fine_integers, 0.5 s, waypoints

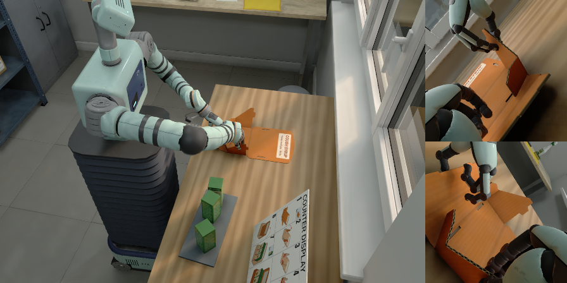R 475 20 63, 17 -2 -98, 14 99 0, 0, tips 13 32 104, 18 41 104, 4 42 105. L 373 123 22, 16 -5 -99, -95 26 -17, 32, tips 13 -9 91, 13 -70 91, 5 -37 63. Base. Camera 521 -1026 1161, -11 69 -71, 99 13 -2
47472,1967,6336,2095,29588,-111,0,1323,3151,10355,1751,4079,10379,404,4204,10496,37257,12306,2226,-18382,24128,-2092,3187,1286,-888,9104,1268,-6996,9119,533,-3673,6251,0,0,0

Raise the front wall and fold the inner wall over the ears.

47576,3349,5764,2113,29631,-228,0,1792,6522,8313,1542,2251,9335,451,2674,9571,41650,11980,7145,-18375,24135,-2099,3153,1296,-869,9037,1254,-7024,9155,509,-3671,6269,-1,-6,0
